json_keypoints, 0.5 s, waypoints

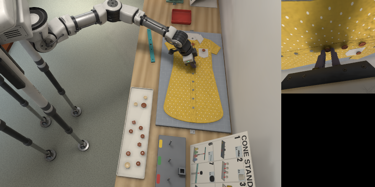R 955 -195 41, 46 -19 -87, 38 93 -1, 18. Base. Camera 438 -766 984, 16 46 -88, 94 -33 0
{"arm": {"points": [899.4, -171.9, 144.9, 947.4, -212.9, 41.0, 961.9, -177.6, 40.8]}, "base": [0.0, 0.0, 0.000]}

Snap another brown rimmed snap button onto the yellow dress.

{"arm": {"points": [899.2, -171.9, 146.8, 944.6, -219.9, 43.1, 964.8, -170.7, 42.8]}, "base": [0.0, -0.3, 0.000]}
